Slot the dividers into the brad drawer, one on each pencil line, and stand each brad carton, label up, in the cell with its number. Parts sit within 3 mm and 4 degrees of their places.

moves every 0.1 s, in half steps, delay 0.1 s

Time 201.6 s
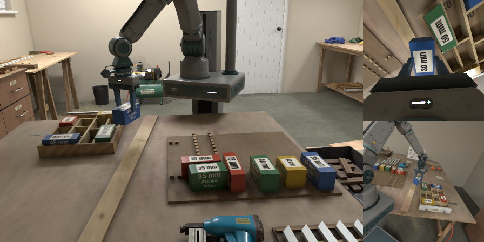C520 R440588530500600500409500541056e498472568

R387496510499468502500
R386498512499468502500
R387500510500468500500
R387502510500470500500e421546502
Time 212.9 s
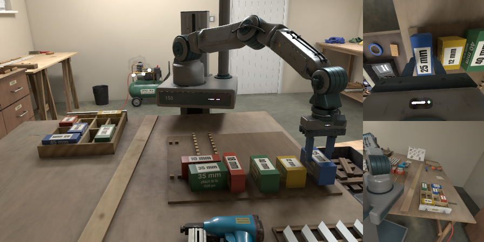C520 R595603450500600500400500495046e563520527

R452420530500510500500
R427444547500516500500
R411466557500518500500e492400549
R404486561502520501500e485416546
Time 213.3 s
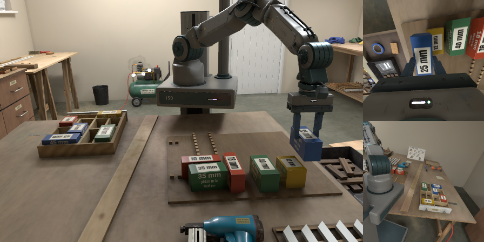C520 R585589456500600499400500503046e561500533

R403494560502520501500e479426539
R403496560502520501500
R403496560499520502500
R404498561499520502500
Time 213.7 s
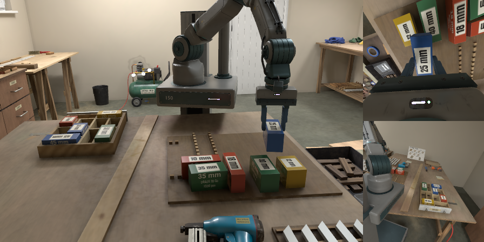C520 R564588469500600500402500518046e557484542

R404498561502520501500
R403498560502520501500
R401498559500520500500
R403498560500520500500e462462519
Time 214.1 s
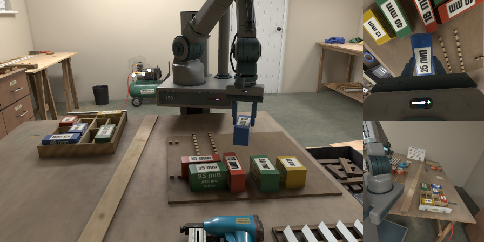C520 R544588481500600500405500532046e549473547

R403498560502520501500e463468518
R403498560502520501500e459470516
R403498560500520500500e456470514
R403496560500520500500
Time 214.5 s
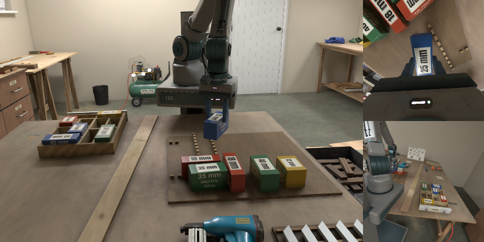C520 R524588494500600500411500545046e540466551

R403496560500520500500
R403498560502520501500
R403498560502520501500
R403498558500520500500
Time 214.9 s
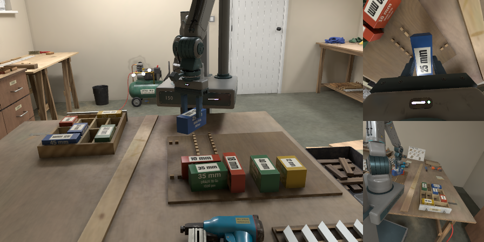C520 R503588506500600500418500558046e530460553

R403498558500520500500
R403498560500520500500
R404498561502520501500e453492500
R404498561502520501500e454496498
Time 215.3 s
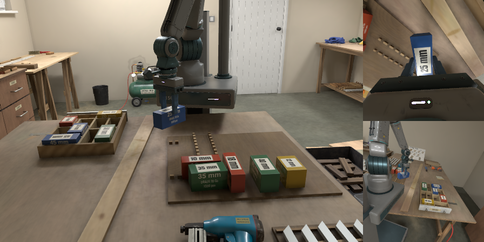C520 R483588519500600500428501569046e518456555

R403500558500520500500e450498498
R403500558499520502500e443500499
R403498560499520502500e444500497
R404498561500520500500e443504495
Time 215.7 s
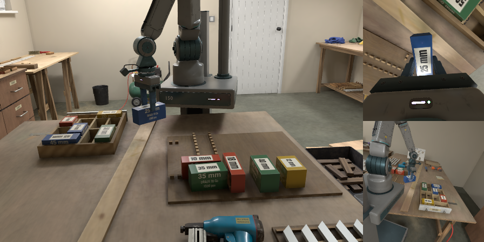C520 R463588531500600500438500579046e507456554

R403498560500520500500e441508494
R403498560502520501500e438510495
R403498558502520501500e436514494
R403500558500520500500e436518494
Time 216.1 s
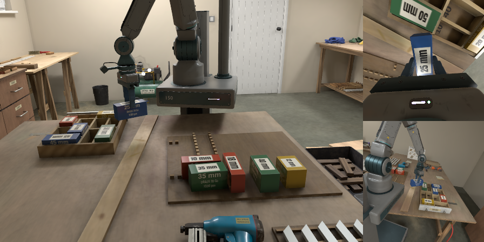C520 R442588544500600500451500587046e494457553

R403498558500520500500
R404498561500520500500
R403498560499520502500
R403500560499520502500
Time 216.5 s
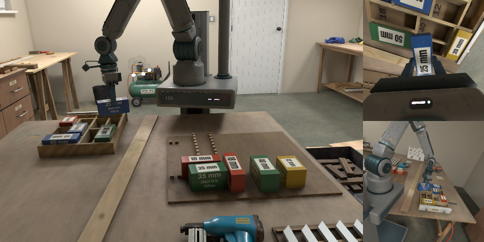C520 R422588556501600500464501593046e480461552

R403498560502520501500
R403498560502520501500
R403498558500520500500e429538499
R404502561499520502500
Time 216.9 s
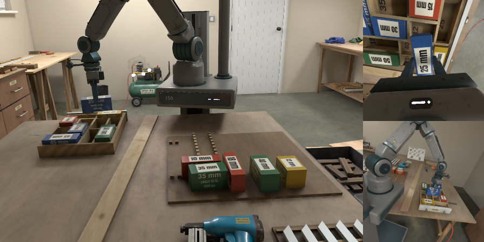C520 R401588569500600500478500597046e465467552

R403506558499520502500
R414514554500518500500
R428522543500516500500
R452526530501512503500
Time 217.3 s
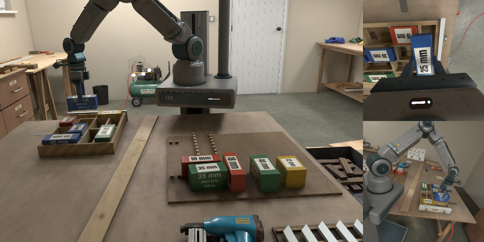C520 R382590581501600500491500600046e449477554

R478520514
R495512502
hold
hold
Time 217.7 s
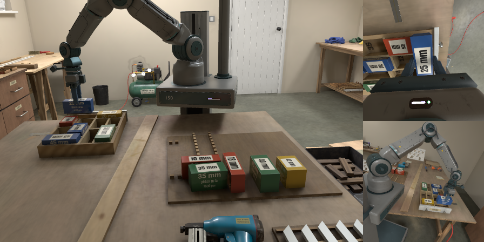C520 R378594583500600500495500600046e443482556

hold
hold
R499498502
hold
hold
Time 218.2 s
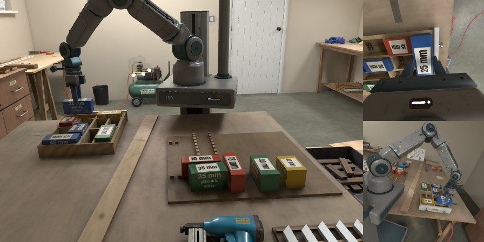C520 R378594583499600500495500600046e443482556

hold
R508502502
R513508504
R512514503
R505520503
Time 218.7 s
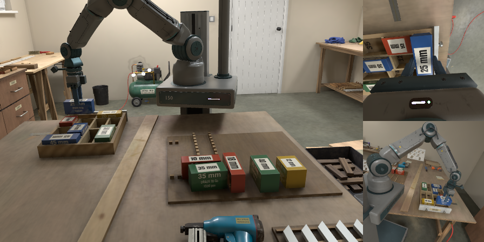C520 R379595584499600500495500600046e443482556

R502526501
R500532500e486524493
R500540500
R500544500
